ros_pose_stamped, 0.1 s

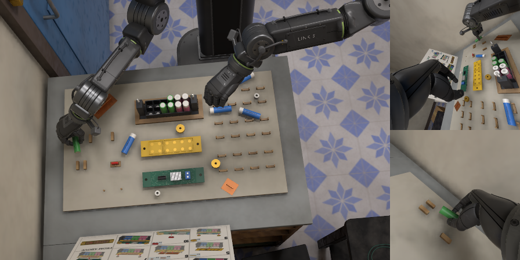R 515 -491 48, 19 3 -98, 16 -99 0, 5, tips 13 27 104, 13 51 105, 6 38 52, -9 35 47, -18 35 43. L 482 -79 201, 19 -11 -98, -52 83 -20, 11, tips 13 -23 105, 13 -56 106, 5 -37 62, -8 -34 55, -18 -33 50. Base. Camera 960 -101 1364, -32 -3 -95, 7 100 -6
right_pose: {position: {x: 0.5153, y: -0.4907, z: 0.0484}, orientation: {x: -0.992, y: -0.080, z: -0.096, w: 0.007}}
right_gripper: {position: 0.0053}
right_thumb: {thumb_x: 0.0128, thumb_y: 0.0267, thumb_z: 0.1041}
right_index: {index_x: 0.0129, index_y: 0.0512, index_z: 0.1051}
right_middle: {middle_x: 0.0057, middle_y: 0.0380, middle_z: 0.0525}
right_ring: {ring_x: -0.0086, ring_y: 0.0347, ring_z: 0.0472}
right_little: {little_x: -0.0182, little_y: 0.0349, little_z: 0.0428}
left_pose: {position: {x: 0.4824, y: -0.0790, z: 0.2014}, orientation: {x: -0.279, y: 0.954, z: -0.082, w: 0.076}}
left_gripper: {position: 0.0110}
left_thumb: {thumb_x: 0.0125, thumb_y: -0.0228, thumb_z: 0.1048}
left_index: {index_x: 0.0130, index_y: -0.0561, index_z: 0.1057}
left_middle: {middle_x: 0.0054, middle_y: -0.0366, middle_z: 0.0620}
left_ring: {ring_x: -0.0080, ring_y: -0.0341, ring_z: 0.0555}
left_little: {little_x: -0.0177, little_y: -0.0330, little_z: 0.0502}
base: {forward: 0.0000, left: 0.0000, turn_left: 0.000}

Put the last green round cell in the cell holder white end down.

right_pose: {position: {x: 0.5041, y: -0.4756, z: 0.0496}, orientation: {x: -0.964, y: -0.247, z: -0.097, w: 0.024}}
right_gripper: {position: 0.0000}
right_thumb: {thumb_x: 0.0147, thumb_y: 0.0448, thumb_z: 0.0973}
right_index: {index_x: 0.0159, index_y: 0.0336, index_z: 0.0981}
right_middle: {middle_x: 0.0056, middle_y: 0.0380, middle_z: 0.0524}
right_ring: {ring_x: -0.0088, ring_y: 0.0349, ring_z: 0.0471}
right_little: {little_x: -0.0179, little_y: 0.0349, little_z: 0.0426}
left_pose: {position: {x: 0.4824, y: -0.0791, z: 0.2014}, orientation: {x: -0.279, y: 0.954, z: -0.082, w: 0.076}}
left_gripper: {position: 0.0112}
left_thumb: {thumb_x: 0.0124, thumb_y: -0.0227, thumb_z: 0.1048}
left_index: {index_x: 0.0129, index_y: -0.0560, index_z: 0.1057}
left_middle: {middle_x: 0.0054, middle_y: -0.0365, middle_z: 0.0620}
left_ring: {ring_x: -0.0080, ring_y: -0.0342, ring_z: 0.0556}
left_little: {little_x: -0.0175, little_y: -0.0330, little_z: 0.0502}
base: {forward: 0.0000, left: -0.0001, turn_left: 0.000}
